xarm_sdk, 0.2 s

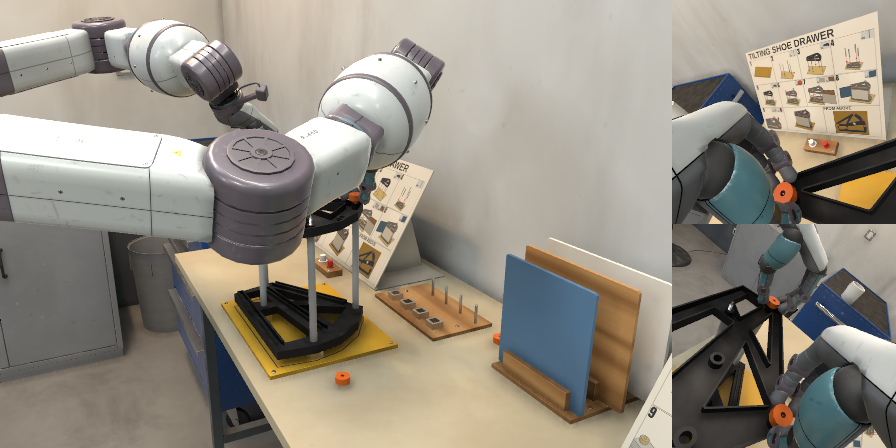R 811 -20 276, 0 1 -100, -22 98 1, 20, tips 21 38 153, 34 78 155, 9 78 154. L 680 159 277, 0 -1 -100, -72 -70 1, 21, tips 22 -37 153, 34 -78 154, 9 -78 155. Base. Camera 330 -981 547, 40 87 -30, 91 -42 -1
right.set_servo_cartesian([810.6, -20.4, 276.2, 179.7, -0.1, -167.2])
right.set_gripper_position(143)
right.move_thumb(21.3, 37.6, 153.0)
right.move_index(34.1, 78.3, 154.6)
right.move_middle(8.9, 77.7, 154.4)
left.set_servo_cartesian([679.6, 158.6, 277.2, 179.7, -0.5, -45.9])
left.set_gripper_position(147)
left.move_thumb(21.7, -37.1, 153.0)
left.move_index(33.5, -78.4, 154.3)
left.move_middle(8.8, -77.6, 154.5)
base.move(0.0, 0.0, 0.0)

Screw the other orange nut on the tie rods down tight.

right.set_servo_cartesian([808.2, -20.5, 276.3, 180.5, -0.1, -177.9])
right.set_gripper_position(120)
right.move_thumb(21.8, 43.0, 151.5)
right.move_index(33.1, 75.3, 153.7)
right.move_middle(8.9, 74.7, 153.5)
left.set_servo_cartesian([677.8, 157.6, 277.2, 179.9, -0.3, -56.5])
left.set_gripper_position(129)
left.move_thumb(22.2, -42.1, 151.5)
left.move_index(33.0, -76.8, 153.9)
left.move_middle(9.3, -75.1, 153.5)
base.move(-0.1, 0.0, 0.0)
